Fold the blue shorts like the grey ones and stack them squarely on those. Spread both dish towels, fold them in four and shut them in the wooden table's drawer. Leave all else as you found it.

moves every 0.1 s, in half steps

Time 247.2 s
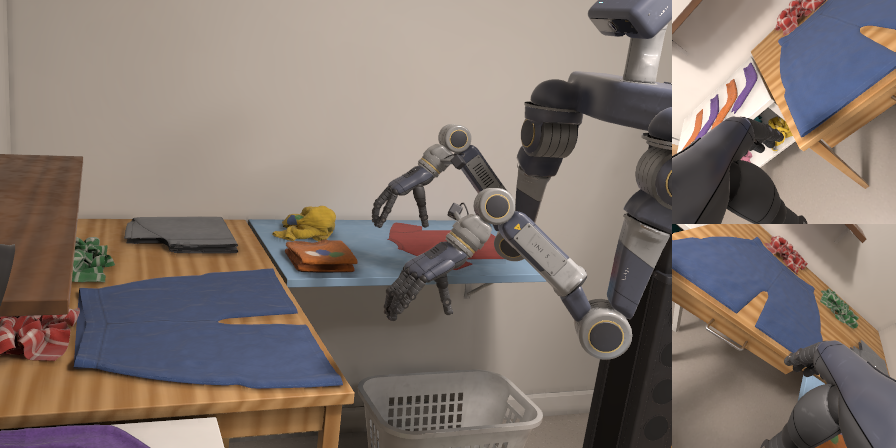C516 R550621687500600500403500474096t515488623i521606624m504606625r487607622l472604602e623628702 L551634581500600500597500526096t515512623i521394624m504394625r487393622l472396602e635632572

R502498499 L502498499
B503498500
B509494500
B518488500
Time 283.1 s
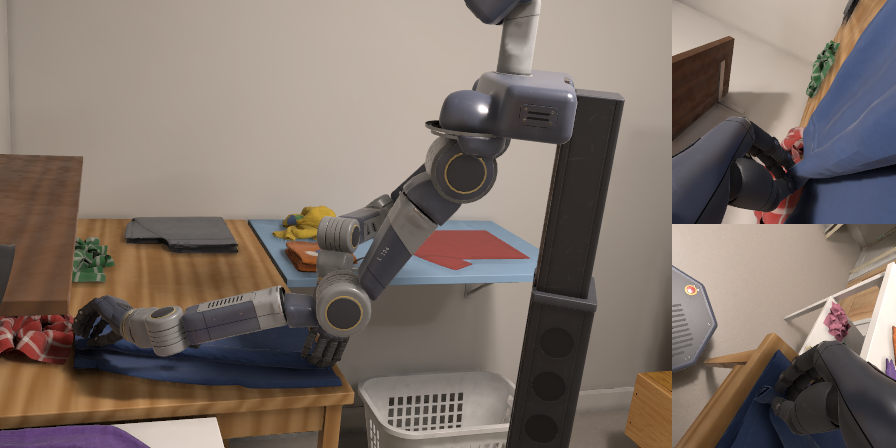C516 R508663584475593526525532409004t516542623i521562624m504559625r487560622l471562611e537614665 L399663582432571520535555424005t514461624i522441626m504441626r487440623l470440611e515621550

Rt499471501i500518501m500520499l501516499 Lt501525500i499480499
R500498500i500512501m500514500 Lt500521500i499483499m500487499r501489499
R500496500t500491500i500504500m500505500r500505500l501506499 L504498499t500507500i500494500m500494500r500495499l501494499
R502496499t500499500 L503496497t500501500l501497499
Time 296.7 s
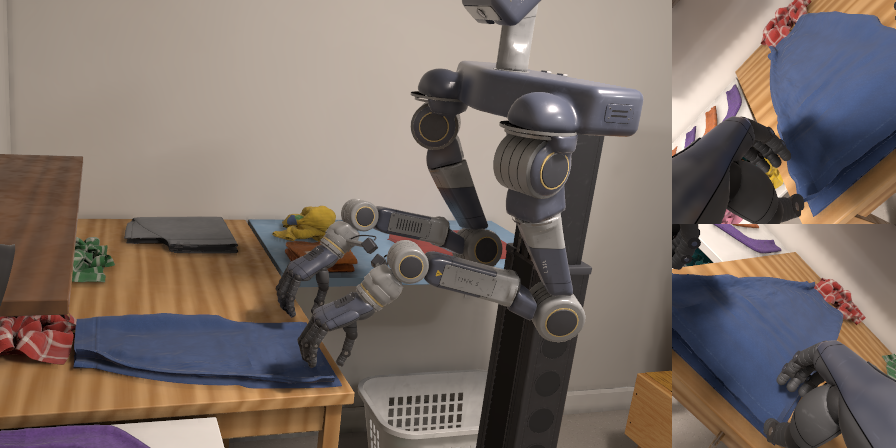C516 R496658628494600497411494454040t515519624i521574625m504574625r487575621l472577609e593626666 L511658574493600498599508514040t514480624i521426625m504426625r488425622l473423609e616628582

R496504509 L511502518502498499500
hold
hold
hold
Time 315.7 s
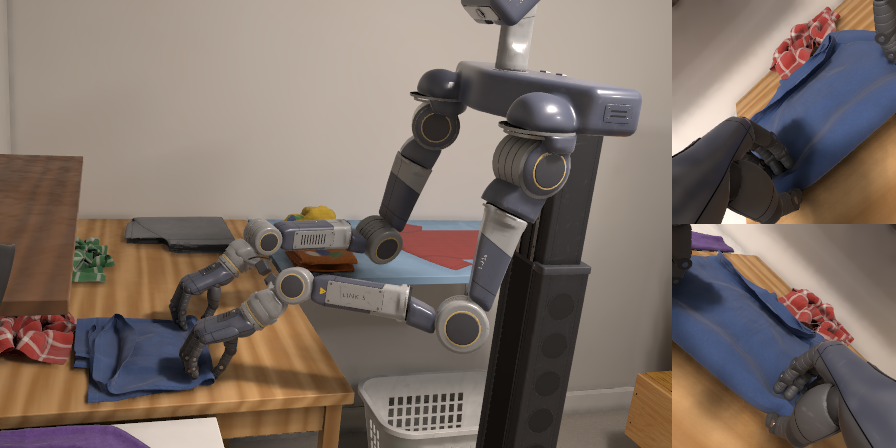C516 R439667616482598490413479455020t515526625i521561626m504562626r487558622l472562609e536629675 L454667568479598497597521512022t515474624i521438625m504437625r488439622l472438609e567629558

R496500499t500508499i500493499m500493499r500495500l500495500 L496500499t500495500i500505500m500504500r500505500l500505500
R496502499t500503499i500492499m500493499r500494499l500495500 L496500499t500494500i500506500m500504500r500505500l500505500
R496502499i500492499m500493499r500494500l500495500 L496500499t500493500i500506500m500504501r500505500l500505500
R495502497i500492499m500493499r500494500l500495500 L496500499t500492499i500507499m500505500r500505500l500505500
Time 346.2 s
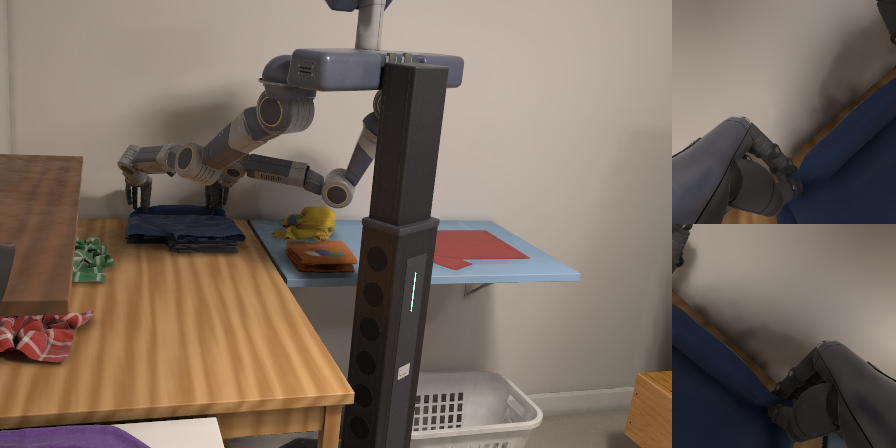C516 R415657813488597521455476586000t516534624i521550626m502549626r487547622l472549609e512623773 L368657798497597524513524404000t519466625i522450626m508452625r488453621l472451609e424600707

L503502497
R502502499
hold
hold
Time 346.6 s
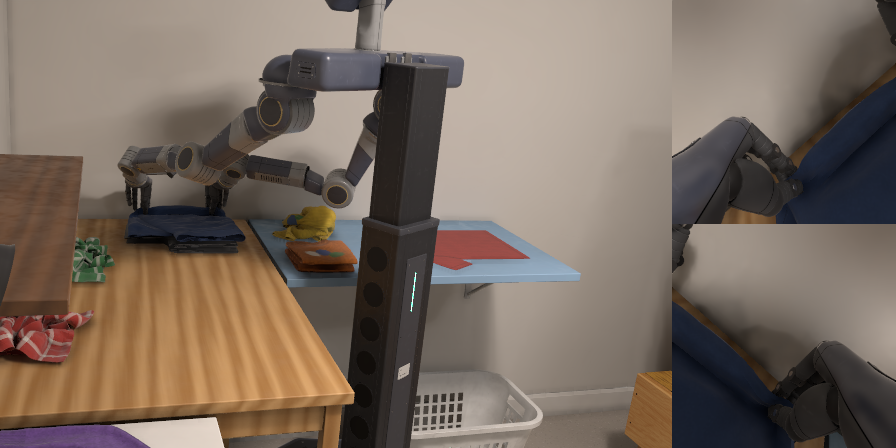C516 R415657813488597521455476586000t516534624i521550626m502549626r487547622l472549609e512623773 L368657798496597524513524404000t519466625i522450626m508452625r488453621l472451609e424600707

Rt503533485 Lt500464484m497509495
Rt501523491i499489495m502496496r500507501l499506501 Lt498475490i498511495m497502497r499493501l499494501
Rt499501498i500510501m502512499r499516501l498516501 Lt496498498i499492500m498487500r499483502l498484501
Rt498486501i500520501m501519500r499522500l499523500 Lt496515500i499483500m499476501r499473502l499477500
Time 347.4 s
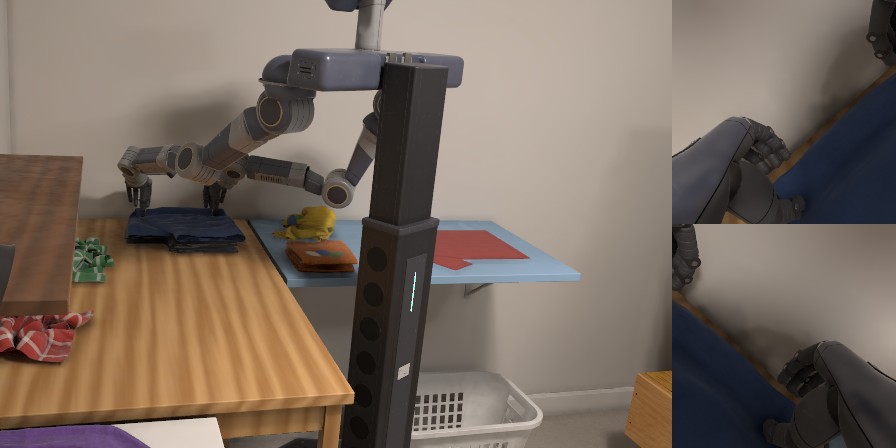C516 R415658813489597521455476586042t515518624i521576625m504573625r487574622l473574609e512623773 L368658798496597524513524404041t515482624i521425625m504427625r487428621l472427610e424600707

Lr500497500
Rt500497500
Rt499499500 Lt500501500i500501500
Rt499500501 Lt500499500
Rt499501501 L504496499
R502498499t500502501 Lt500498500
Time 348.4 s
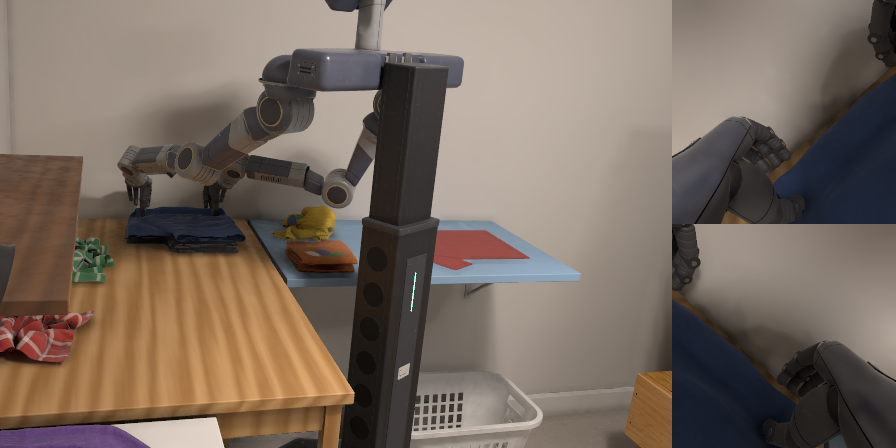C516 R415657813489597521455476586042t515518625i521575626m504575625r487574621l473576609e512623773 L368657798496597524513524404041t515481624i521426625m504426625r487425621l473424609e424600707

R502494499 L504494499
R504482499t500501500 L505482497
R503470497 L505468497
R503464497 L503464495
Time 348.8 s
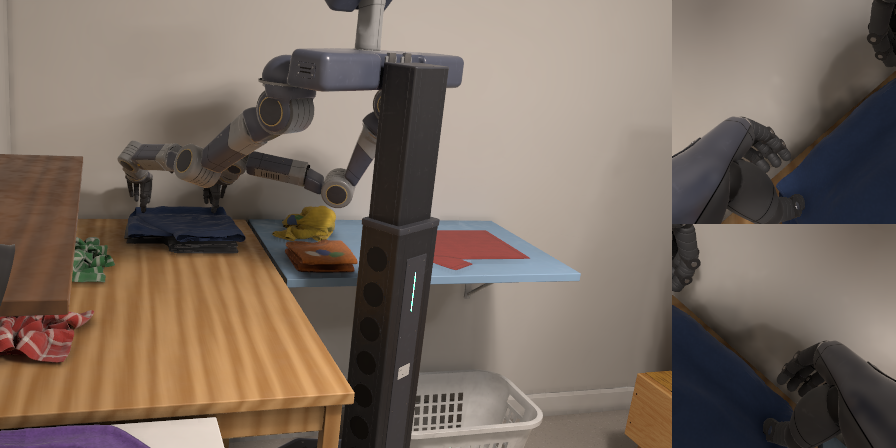C516 R416653813488597521455476586041t515519625i521575626m504575625r487574621l473576609e512623773 L368653798496597524513524404040t515481625i521426625m504426625r487425621l473424609e424601705

R501462498 L503462497
R502462499 L505462497
R502464499 L503462497
R503464497 L503464497
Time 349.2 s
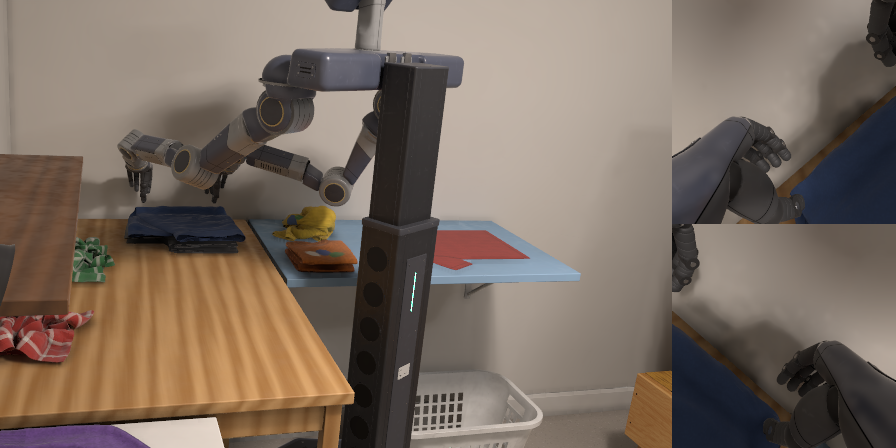C516 R416645813488597521455476586041t515519625i521575626m504575625r487574621l473576609e511622774 L368645797496597524513524404040t515481625i521426625m504426625r487425621l473424609e423602703

R504464493500498500500 L504464493e489494489
R513468480497494497500 L513470465498498499500
R523472463494490493500 L522478434498494499500
R527474453492488494500 L528482420496492499500
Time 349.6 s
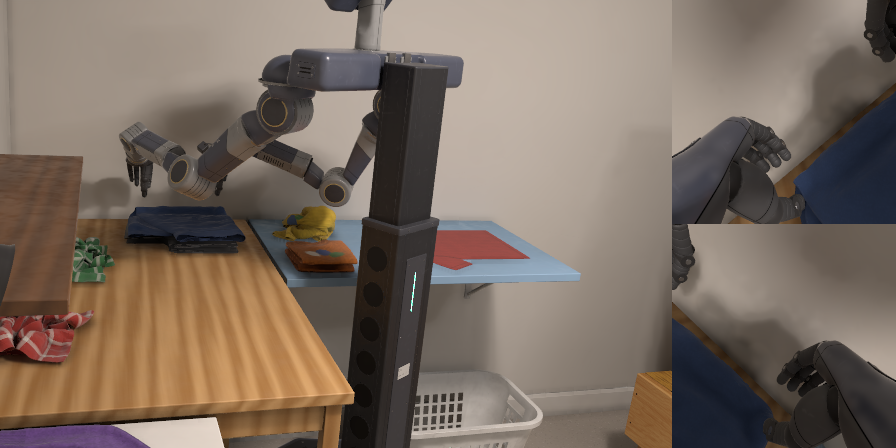C516 R419639807490598518450480584041t515519625i521575626m504575625r487574621l473576609e511622773 L371640788496597522516523404040t515480625i521426625m504426625r487425621l473424609e423607694

R529474453492488494500 L528482420495494497500
R528474457492488494500 L527482424495494497500
R526476458492488494500 L527484424493494498500
R526474458492488494500 L527484424493494498500
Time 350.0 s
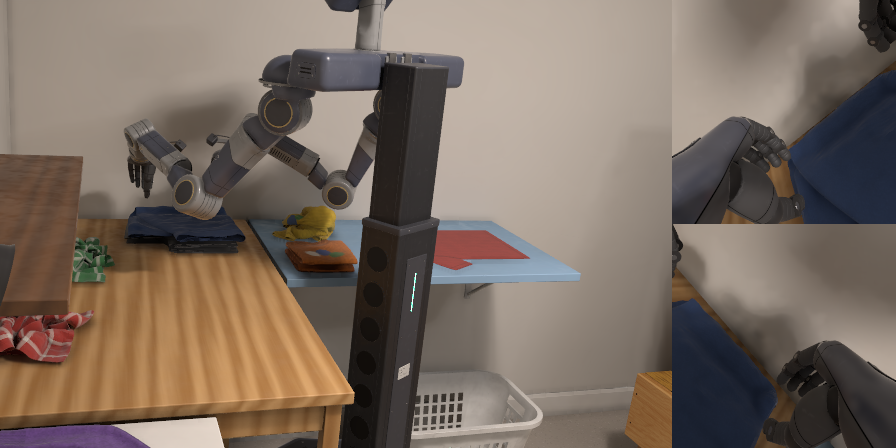C516 R424633797493599511441487580040t515519625i521575626m504575625r487574621l473576609e513624772 L377636770496598518521519404040t515480625i521426625m504426625r487425621l473424609e428615682

R527472455492488494500e499498504 L527482422494494500500
R527474455492488494500 L527482422494494500500
R528474457492488494500 L527482422495494497500
R527474455492488494500 L525484423495494497500e524516465
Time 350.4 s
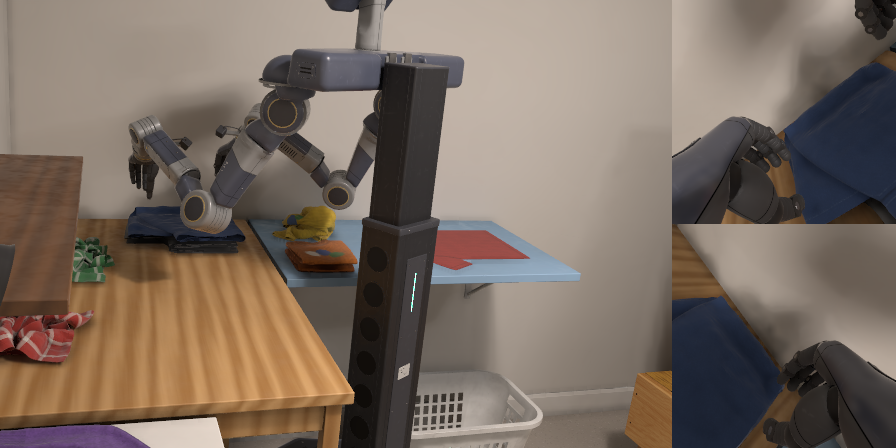C516 R430627787497600505434494574040t515519625i521575626m504575625r487574621l473576609e513624772 L382632753496599515527515405040t515480625i521426625m504426625r487425621l473424609e435621673

R525474456492488494500 L525484423493494498500
R525474456492486494500 L527484422493494498500
R526474458492486494500 L527482422493494498500
R528474457492488494500 L525482423493494498500
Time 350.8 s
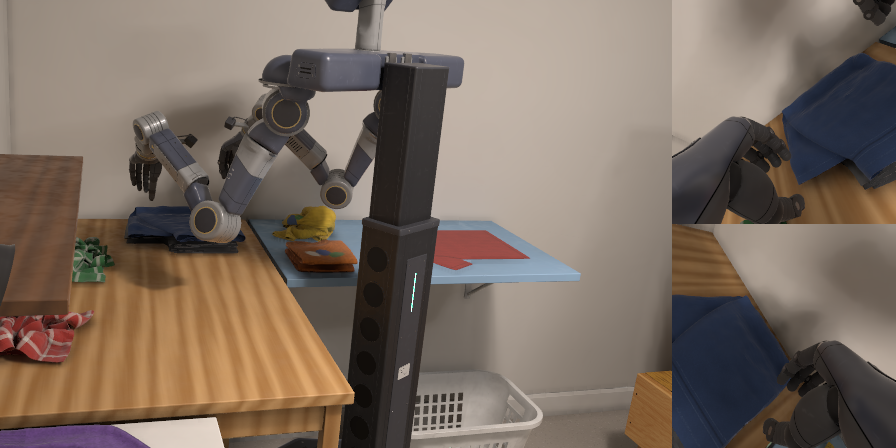C516 R436622777501600499426501567040t515519625i521575626m504575625r487574621l473576609e511623771 L388628736496599510532511406040t515480625i521426625m504426625r487425621l473424609e442625666

R526476458494490493500 L524484429495494497500
R516484475497494495500 L515490457
L507496486498500501500
L502500499
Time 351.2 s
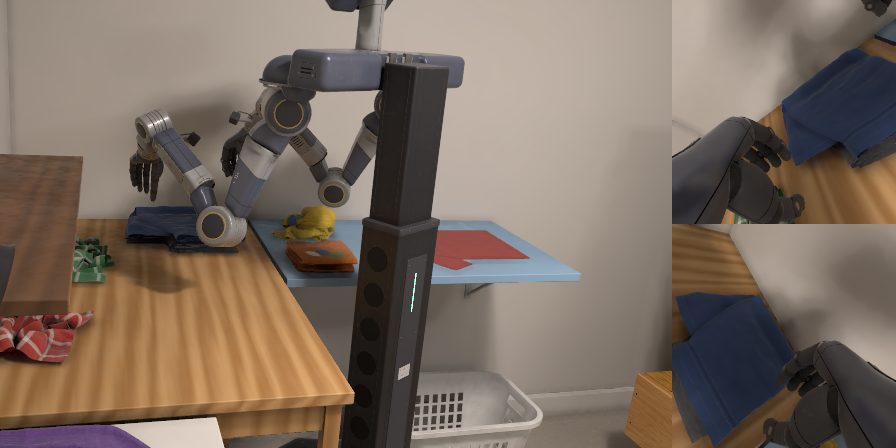C516 R438619772504600497424505564040t515519625i521575626m504575625r487574621l473576609e509622770 L390626728497600509534509406040t515480625i521426625m504426625r487425621l473424609e446627664

hold
hold
hold
R504498499
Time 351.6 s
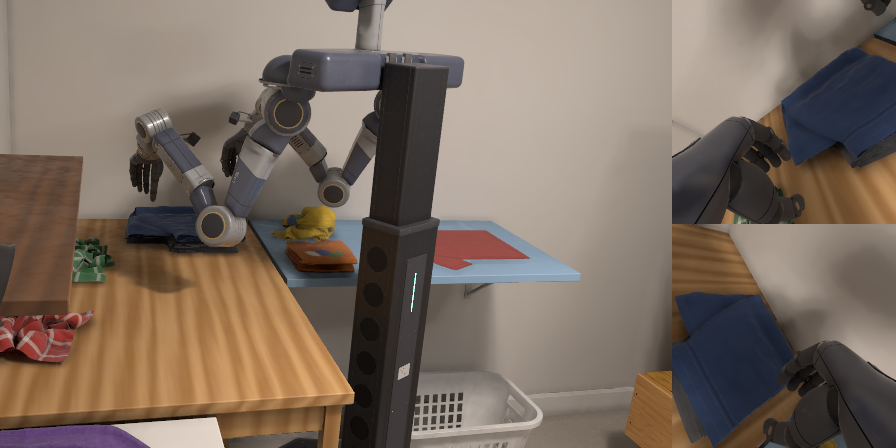C516 R438619772504600497424505565040t515519625i521575626m504575625r487574621l473576609e509622770 L390627728497600508534509406040t515480625i521426625m504426625r487425621l473424609e446626664

R504498499 L502498501
hold
hold
hold
hold
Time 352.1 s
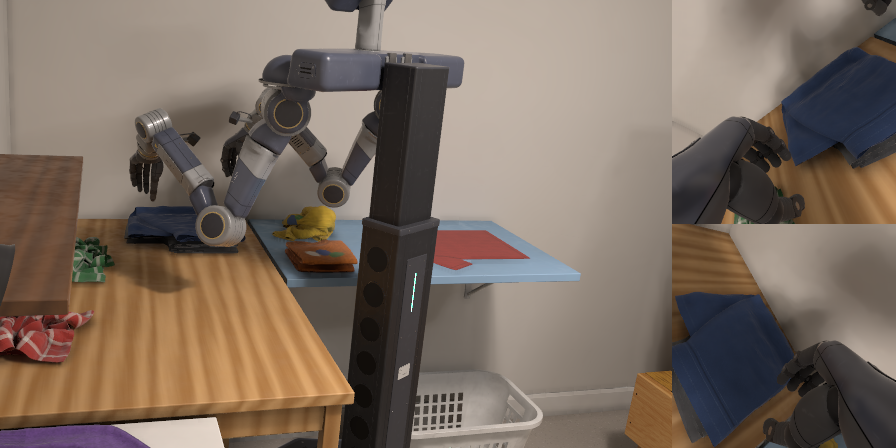C516 R438619772504600497424505565040t515519625i521575626m504575625r487574621l473576609e509622770 L390627728497600508534509406040t515480625i521426625m504426625r487425621l473424609e446626664

B500500506
B499501518
B498502531
B497503542
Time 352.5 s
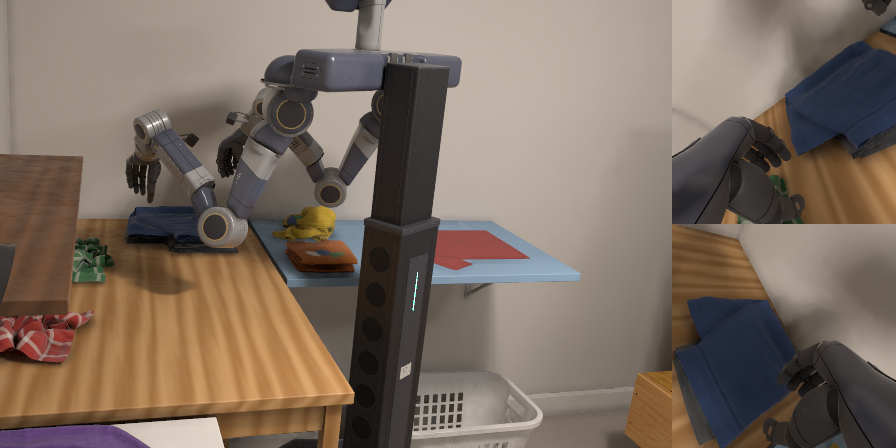C516 R435619767504600497421505561040t515519625i521575626m504575625r487574621l473576609e505622769 L389627721496600508538509408040t515480625i521426625m504426625r487425621l473424609e448626659

B497504552
B497505561
B496505568
B495505572
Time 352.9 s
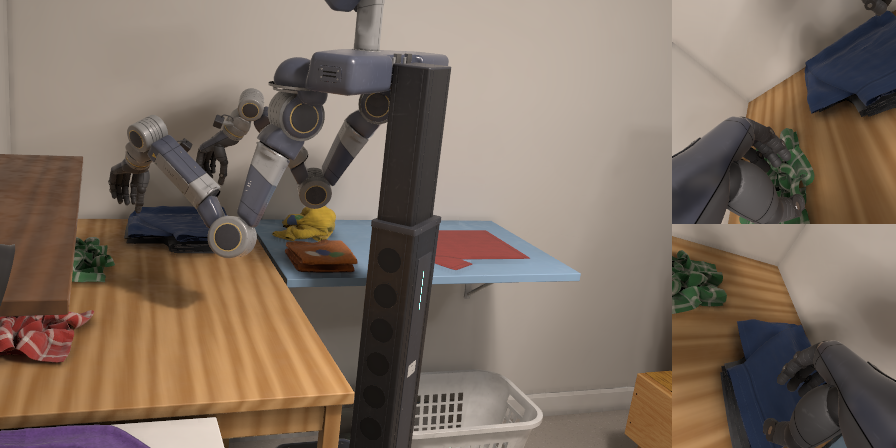C516 R424619747505600498411505545040t515519625i521575626m504575625r487574621l473576609e493622761 L387627693495600507555509417040t515480625i521426625m504426625r487425621l473424609e457626643

B495505574
B496505574
B496505572
B496505567
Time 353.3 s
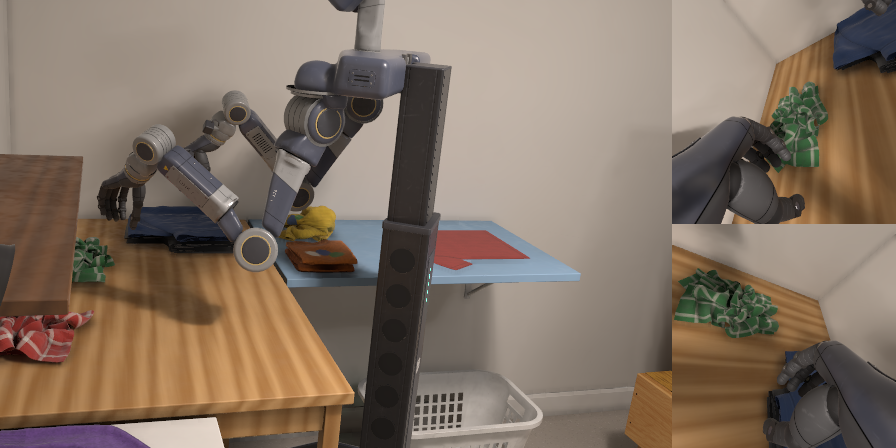C516 R417619719505600499403505524040t515519625i521575626m504575625r487574621l473576609e480622749 L393626658493600506572509431040t515481625i521426625m504426625r487425621l473424609e471626626

B496505560
B497504552
B498503543
R503498503498500501500 B498502532
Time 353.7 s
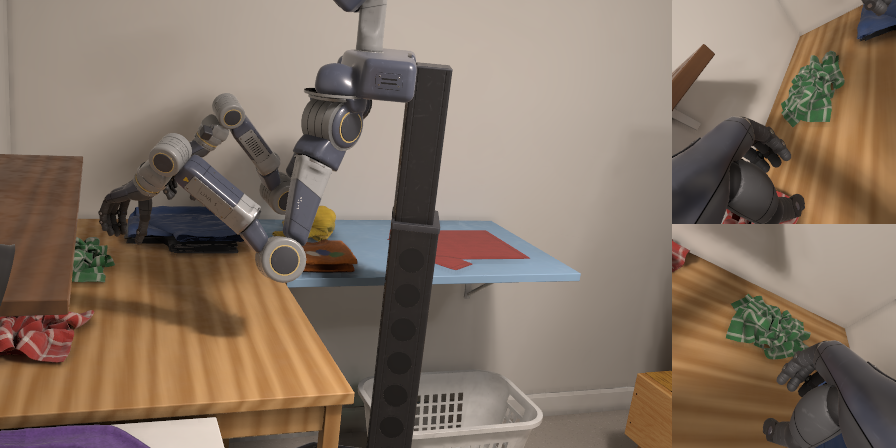C516 R415619698505600500400505507040t515519625i521575626m504575625r487574621l473576609e473622738 L402627634492600505582509444040t515481625i521426625m504426625r487425621l473424609e484626615

B499501519
hold
hold
hold
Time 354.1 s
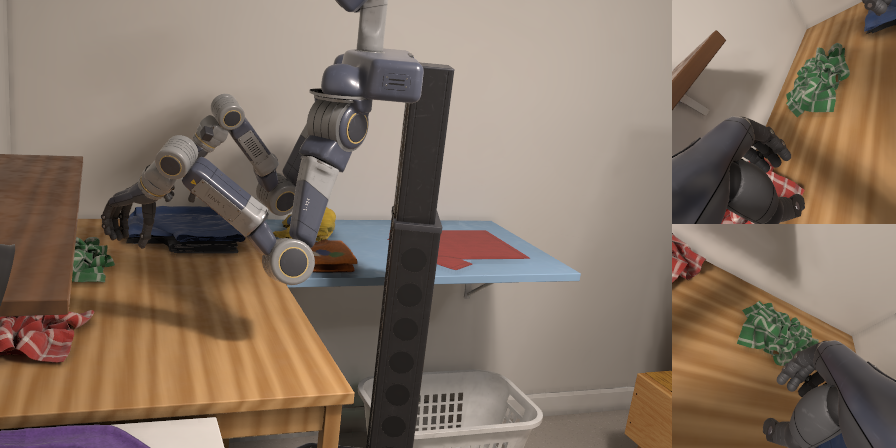C516 R415619694505600500400505504040t515519625i521575626m504575625r487574621l473576609e472622736 L404627630492600505584509447040t515480625i521426625m504426625r487425621l473424609e487626614

hold
hold
R478510527501494502500 L495506526500490500500
R454520554499488504500 L484514556500478500500
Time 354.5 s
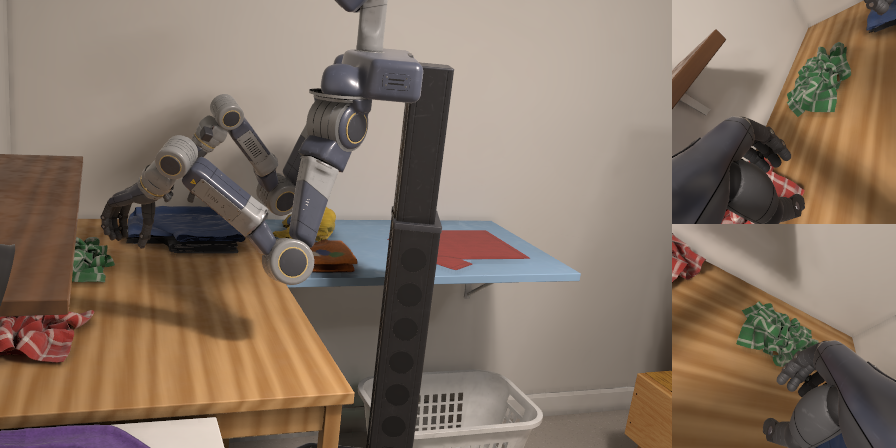C516 R413620696505600500400505502040t515519625i521575626m504575625r487574621l473576609e472623738 L403627632492600505586509450040t515480625i521426625m504426625r487425621l473424609e487627615

R445526565499486504500 L479518568500474500500
R445526565499486504500 L481518567500474500500
R446524562499486504500 L482516563500474500500
R447524558500486506500 L483518560500476500500
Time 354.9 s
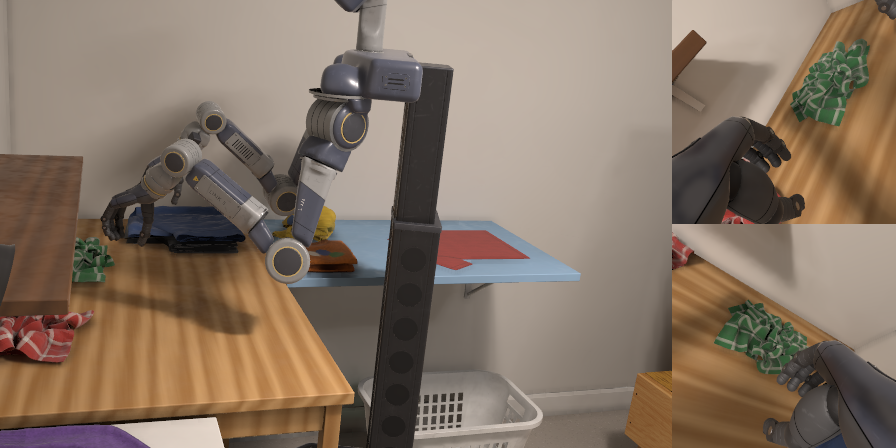C516 R402625709502600500400502493040t515519625i521575626m504575625r487574621l473576609e475625745 L399631645492600503593508465040t515480625i521426625m504426625r487425621l473424609e487629621

R447524558500486506500 L483518560500476500500
R448524560500486506500 L481518561500474500500
R446524562498486507500 L481518561500474500500
R448524560497486505500 L482518563500474500500
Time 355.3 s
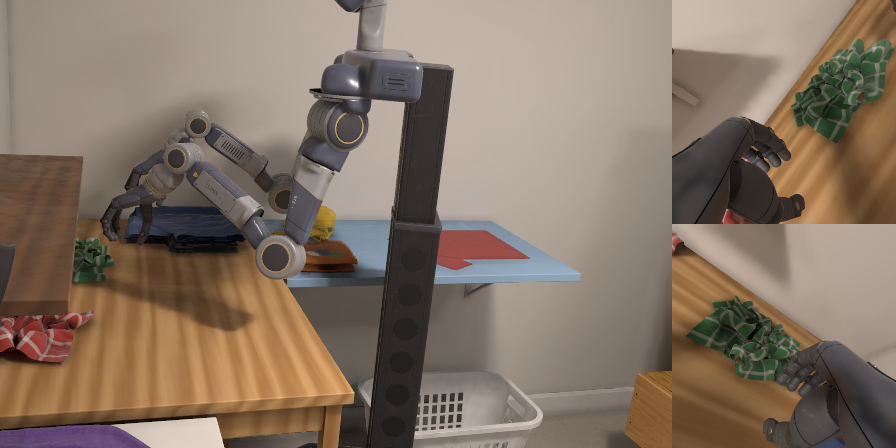C516 R388632723498600499402498480040t515519625i521575626m504575625r487574621l473576609e475625750 L394636660493600501599508486040t515480625i521426625m504426625r487425621l473424609e482628625

R448524560499486504500 L482516563500474500500
R447524558500486506500 L481516561500476500500
R447524558500486506500 L481518561500476500500
R451520555500486506500 L484516556500476500500e454482523
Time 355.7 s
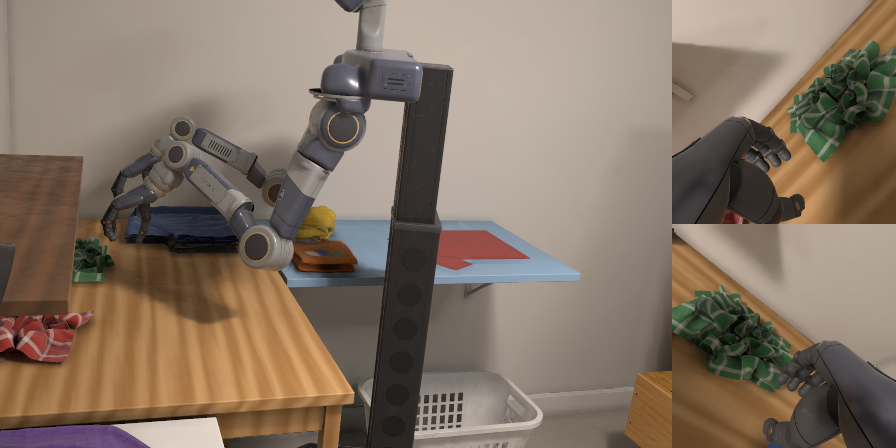C516 R375637736495600498405494469040t515519625i521575626m504575625r487574621l473576609e471622754 L389640674493600500600507506040t515480625i521426625m504426625r487425621l473424609e474626630

R470512535 L490508534500484500500e470486512
R492504510501498502500 L499502511
hold
R505496497
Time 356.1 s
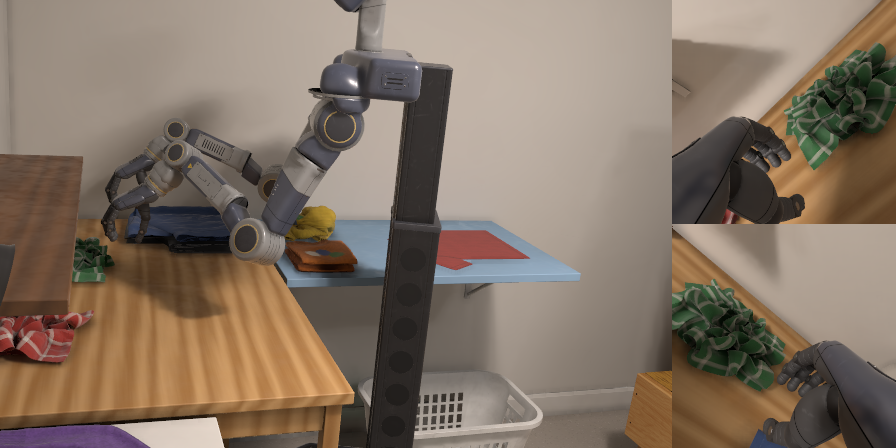C516 R371639741493600497406493466040t515519625i521575626m504575625r487574621l473576609e469620756 L388641678493600499599507513040t515480625i521426625m504426625r487425621l473424609e470624632

hold
hold
L499500498
R501500498 L499500496
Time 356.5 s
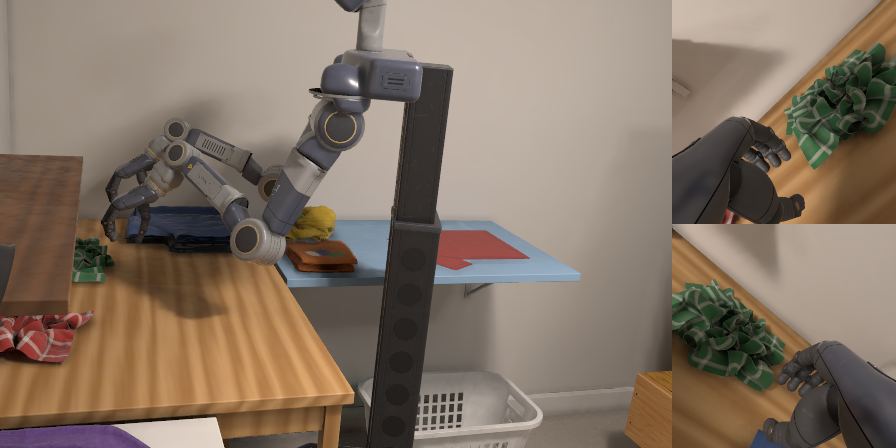C516 R371639741493600498406493466040t515519625i521575626m504575625r487574621l473576609e469620756 L388642678493600499599507512040t515480625i521426625m504426625r487425621l473424609e470624632

hold
hold
hold
R502498499
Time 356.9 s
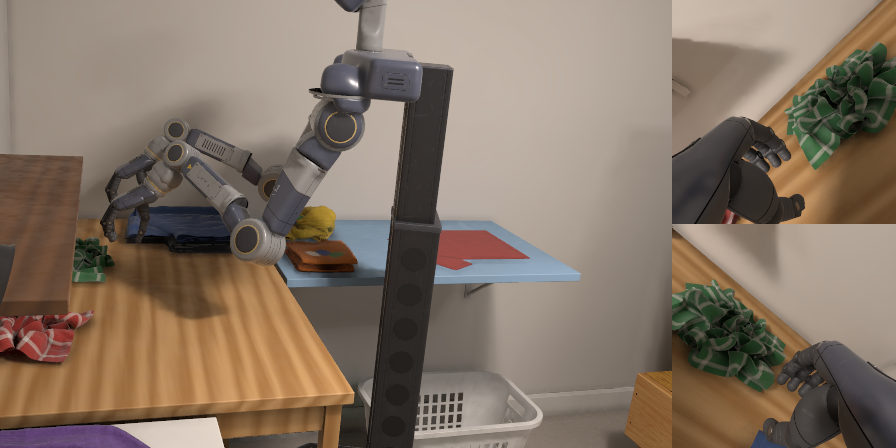C516 R371639740493600498406493466040t515519625i521575626m504575625r487574621l473576609e469620756 L388642678493600499599507512040t515480625i521426625m504426625r487425621l473424609e470624632

R495508495499502498500 L492510502
R481526491501504498500 L476526504501496498500
R470540487501506498500 L464536506501494496500
R467544484501508496500 L460538505501494498500
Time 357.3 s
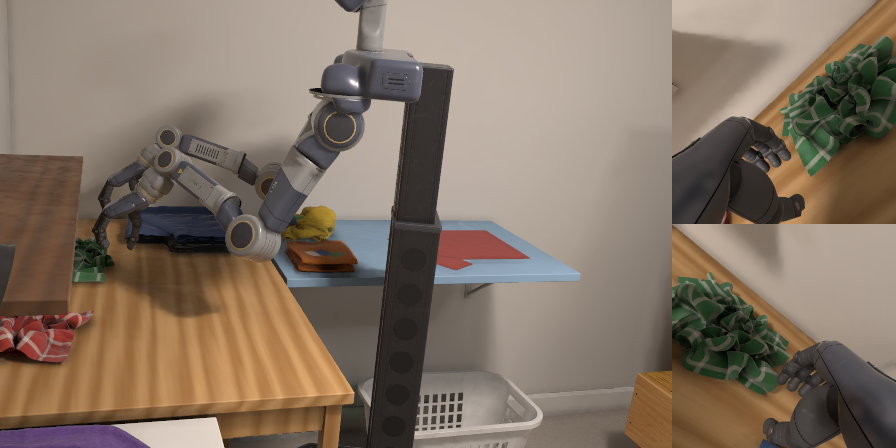C516 R366646738496600498405495469040t515519625i521575626m504575625r487574621l473576609e467619755 L382648679495600499599505515040t515480625i521426625m504426625r487425621l473424609e468623633

R467542486501508498500 L460540505501494498500
R469542486501508498500 L462538506501494498500
R474536488 L472532503499496498500
R483524492500502500500 L485526500500498500500
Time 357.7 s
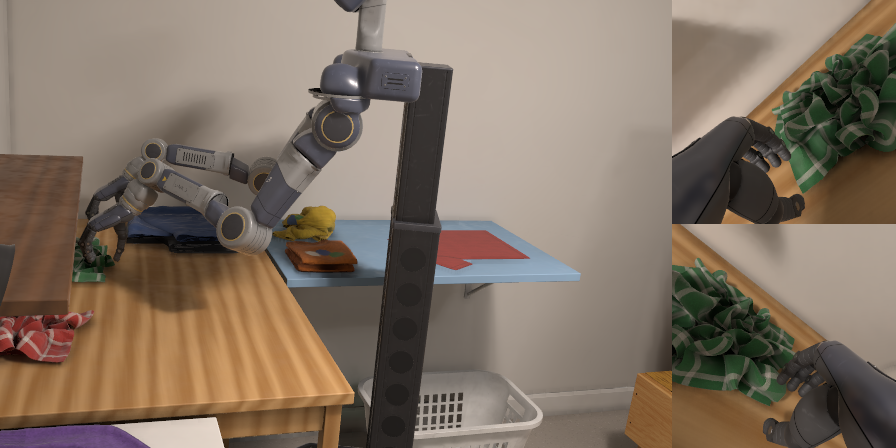C516 R360654736498600499404498473040t515519625i521575626m504575625r487574621l473576609e462615753 L374655680498600499598502519040t515480625i521426625m504426625r487425621l473424609e463620636

R488518495 L494522500
R489516497 L496520499
R489516497 L495520497
R488516495 L497520497
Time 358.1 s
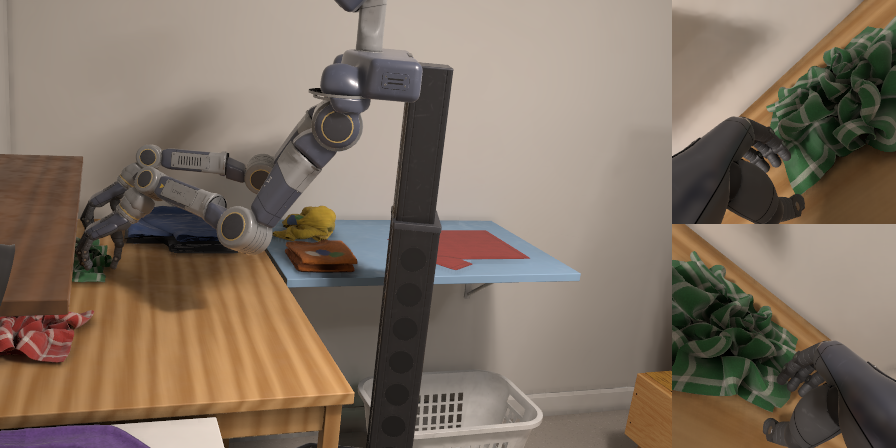C516 R356658735498600499404498474040t515519625i521575626m504575625r487574621l473576609e459613752 L373660679497600500598503519040t515480625i521426625m504426625r487425621l473424609e463620636

R490516494 L498520499
R491516496 L498516499
R493518498 L499512498
R493516498 L501510498
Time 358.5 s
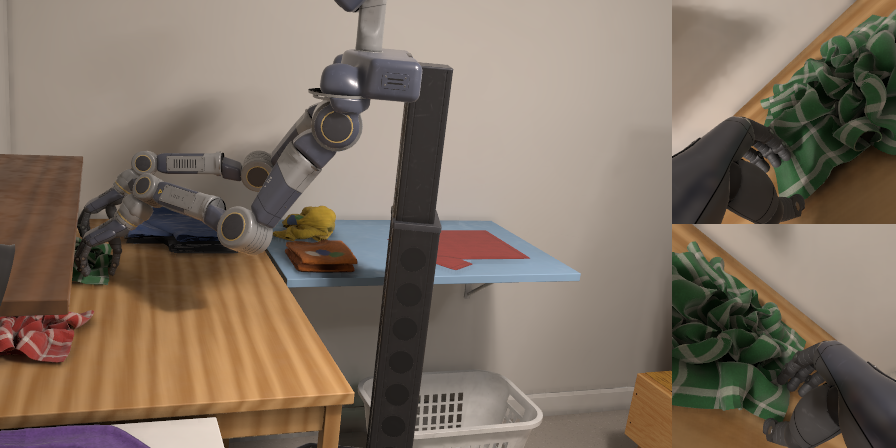C516 R354663734498600499404498474040t515519625i521575626m504575625r487574621l473576609e457611751 L372665679497600500598503519040t515480625i521426625m504426625r487425621l473424609e463620636

R493514496 L502510499
R493516496 L500510500
R495514497 L500510500
R498510501 L500506500
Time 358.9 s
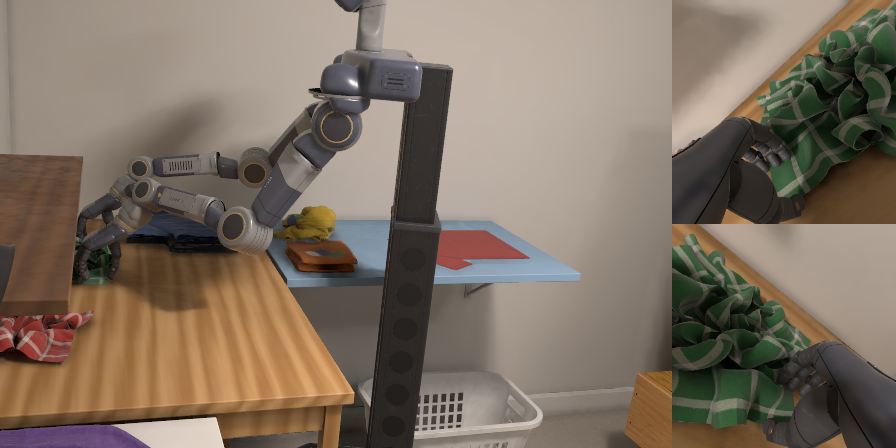C516 R352667734498600499404498474040t515519625i521575626m504575625r487574621l473576609e455609750 L371667679497600500598503519040t515480625i521426625m504426625r487425621l473424609e463620637

R502506499 L502504499
R502504499 L502504499
R502506499 L504506499
R502506499 L502504499
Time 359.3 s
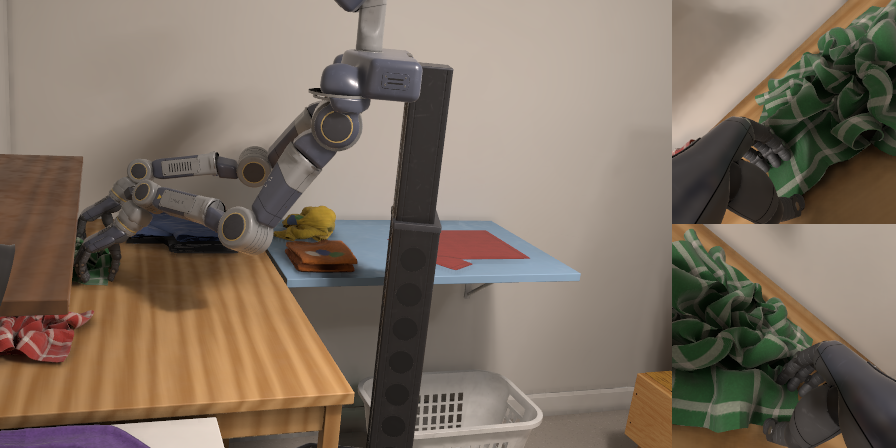C516 R351668734497600499404497474040t515519625i521574625m504575625r487574621l473576609e454608749 L371668679497600500598503519040t515480625i521426625m504426625r487425621l473424609e463620637

R502504499 L502504499t500500499
R502504499
hold
Lt501501500
hold
Rt500506500i500495500m500496501r500495500l500495500 Lt501496500i500504500m500504500r500505500l500505500
